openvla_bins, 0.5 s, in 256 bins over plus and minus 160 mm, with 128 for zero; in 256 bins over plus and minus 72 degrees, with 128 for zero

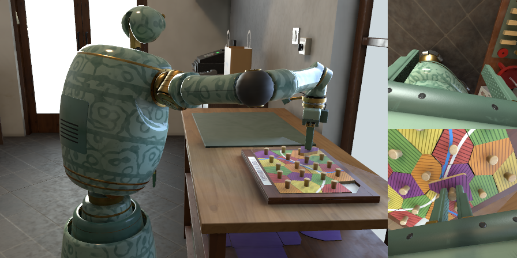R 357 48 1126, -2 96 28, 36 -25 90, 14. L -254 268 1764, -2 96 27, 100 4 -8, 110. Base. Camera 1243, 2 -96 -28

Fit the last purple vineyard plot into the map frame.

173 156 42 129 94 118 1 128 128 128 128 128 128 255 128 128 128
